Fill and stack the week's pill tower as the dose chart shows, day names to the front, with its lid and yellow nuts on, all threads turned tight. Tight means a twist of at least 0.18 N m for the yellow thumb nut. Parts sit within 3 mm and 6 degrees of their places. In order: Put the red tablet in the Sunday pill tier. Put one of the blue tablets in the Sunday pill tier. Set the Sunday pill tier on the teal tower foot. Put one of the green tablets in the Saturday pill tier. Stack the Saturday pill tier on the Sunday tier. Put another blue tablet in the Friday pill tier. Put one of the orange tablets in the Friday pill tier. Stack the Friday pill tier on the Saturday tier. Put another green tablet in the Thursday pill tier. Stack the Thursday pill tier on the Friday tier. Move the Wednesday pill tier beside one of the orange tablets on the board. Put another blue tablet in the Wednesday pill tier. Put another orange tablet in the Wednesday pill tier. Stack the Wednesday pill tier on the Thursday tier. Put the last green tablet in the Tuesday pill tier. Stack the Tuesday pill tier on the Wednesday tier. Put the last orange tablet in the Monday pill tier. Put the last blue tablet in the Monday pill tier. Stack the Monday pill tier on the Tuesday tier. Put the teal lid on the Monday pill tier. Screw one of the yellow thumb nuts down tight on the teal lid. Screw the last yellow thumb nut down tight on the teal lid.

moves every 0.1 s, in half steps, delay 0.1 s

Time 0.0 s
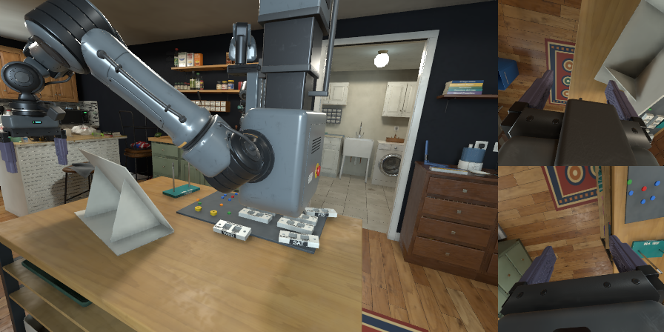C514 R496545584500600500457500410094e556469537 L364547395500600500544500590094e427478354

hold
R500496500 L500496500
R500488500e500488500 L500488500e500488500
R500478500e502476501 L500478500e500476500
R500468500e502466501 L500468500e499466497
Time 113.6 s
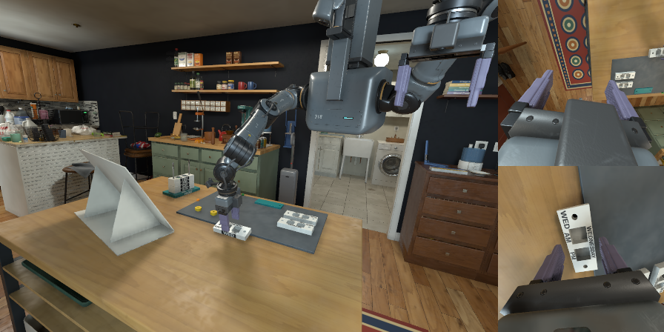C514 R487604440509598519542479588062e514506487 L583499361500600500427500568094e640430409

R499512502
R503520504498500499500
R505526504
R503522504
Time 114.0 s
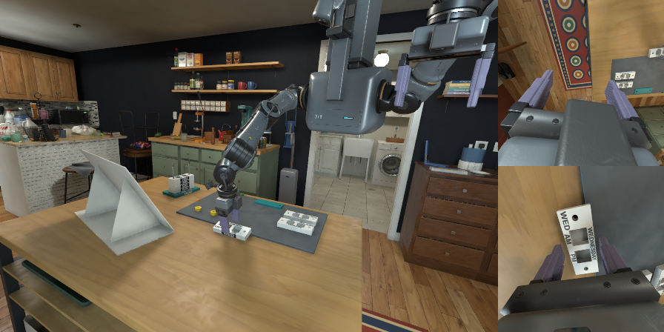C514 R487608440510598519542479588062e515509487 L583499361500600500427500568094e640430409

R502514501
R497506501
hold
hold
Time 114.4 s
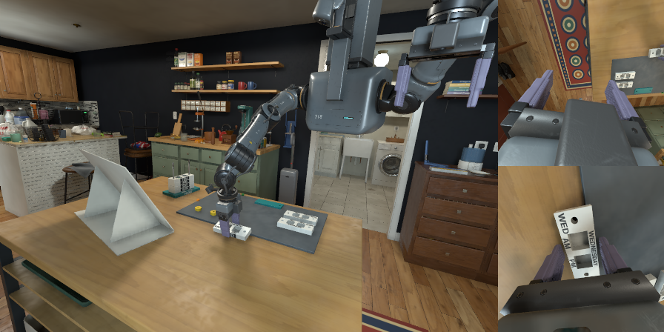C514 R487610440510598519542479588062e515510487 L583499361500600500427500568094e640430409

R500500500500500500479
hold
hold
hold
hold
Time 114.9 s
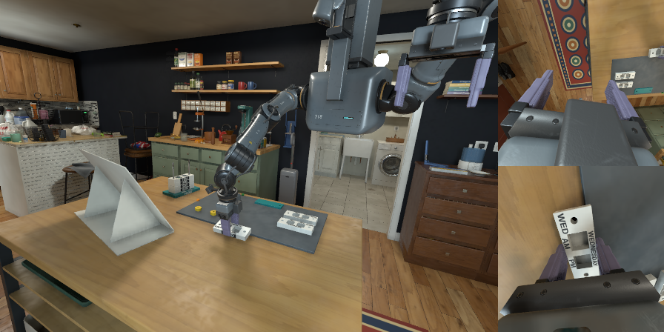C514 R487610441510598519542479588050e515510487 L583499361500600500427500568094e640430409

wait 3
R500488500
R500478504
R498468519e431458527
R500458531e406442548
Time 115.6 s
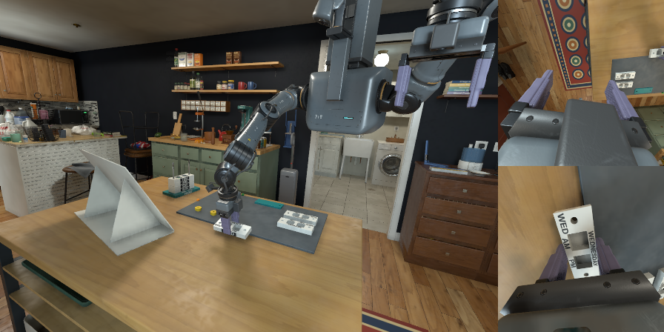C514 R488608441509598519542479588050e508505490 L583499361500600500427500568094e640430409

R501464549500502500500e401446565
R504486569497504501500
R505500585495508502500
R504504593492512503500
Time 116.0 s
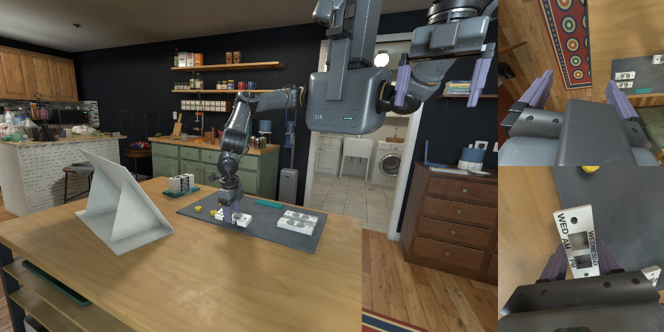C514 R488602454508598517544481588050e487497509 L583499361500600500427500568094e640430409

R504506597489514504500
R506508601489514504500
R506508601490514506500
R505508600490516506500
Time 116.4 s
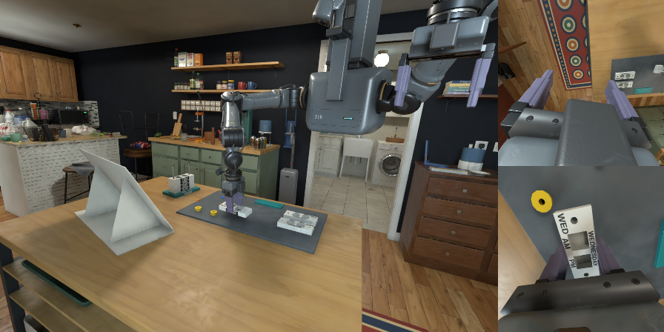C514 R488603476505600508554490583050e474496535 L583499361500600500427500568094e640430409

R504508597490516506500
R505510591493512505500
R503512577496508505500
R501514552496506503500
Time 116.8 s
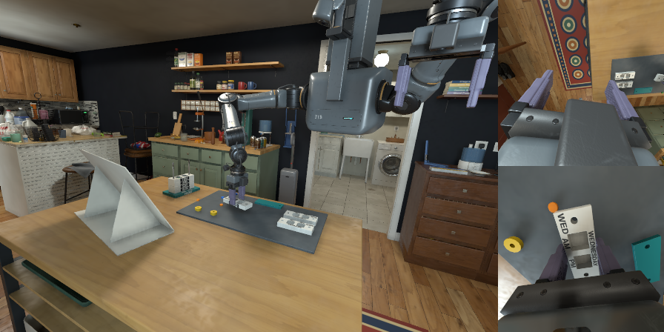C514 R489605496501600501563499577050e471497557 L583499361500600500427500568094e640430409

R501516530
R501516512
R499512502
hold
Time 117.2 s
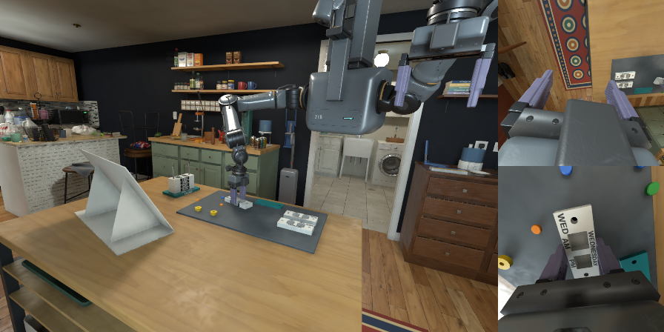C514 R490609502500600500565500576050e471498560 L583499361500600500427500568094e640430409

R500502500
hold
hold
R500500500500500500512
hold
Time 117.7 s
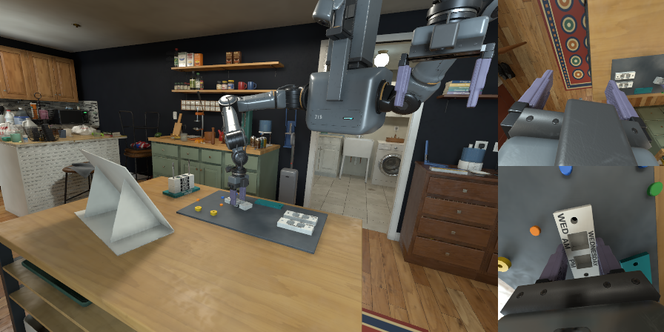C514 R490609502500600500565500576050e471499560 L583499361500600500427500568094e640430409

hold
hold
hold
hold
R500490500
